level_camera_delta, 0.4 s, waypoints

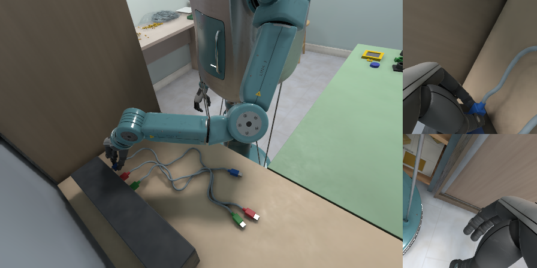R -54 769 1005, 26 96 13, -86 29 -43, 43, tips 15 18 124, 21 76 125, 4 76 125. L -329 504 392, -27 92 -29, 77 3 -64, 3, tips 15 -35 124, 16 -60 125, 7 -45 62. Base. Camera 1339, -7 70 71, 99 10 0

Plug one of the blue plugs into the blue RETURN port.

R500500500500500500501t500500500i500500500m500500500 L496500490499503500497t506461479i508537478m500500500 B500500500
